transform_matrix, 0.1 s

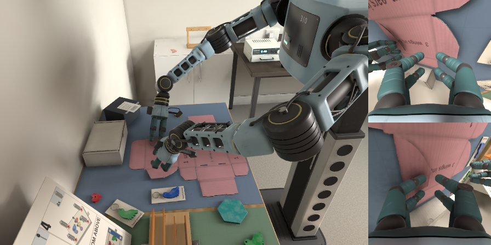R 582 -34 32, 20 63 -75, -16 78 61, 15, tips 18 -13 129, 19 18 131, -19 18 131, -19 -18 131. L 566 111 60, 39 -45 -81, 19 90 -40, 21, tips 18 19 131, 19 -18 131, -19 -18 131, -19 18 131. Base. Camera 507 771 690, -4 -81 -59, -100 6 -2
right matrix: -0.967 -0.162 0.195 0.582 -0.002 0.776 0.631 -0.034 -0.253 0.610 -0.751 0.032; gripper: 0.015; thumb: 0.018 -0.013 0.129; index: 0.019 0.018 0.131; middle: -0.019 0.018 0.131; ring: -0.019 -0.018 0.131
left matrix: -0.900 0.195 0.390 0.566 0.001 0.895 -0.446 0.111 -0.436 -0.401 -0.806 0.060; gripper: 0.021; thumb: 0.018 0.019 0.131; index: 0.019 -0.018 0.131; middle: -0.019 -0.018 0.131; ring: -0.019 0.018 0.131
base: 0.000 0.000 0.000

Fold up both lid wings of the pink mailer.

right matrix: -0.968 -0.161 0.195 0.582 -0.002 0.776 0.631 -0.035 -0.253 0.610 -0.751 0.028; gripper: 0.026; thumb: 0.019 -0.024 0.132
left matrix: -0.897 0.217 0.384 0.577 -0.005 0.866 -0.501 0.145 -0.441 -0.451 -0.776 0.048; gripper: 0.020
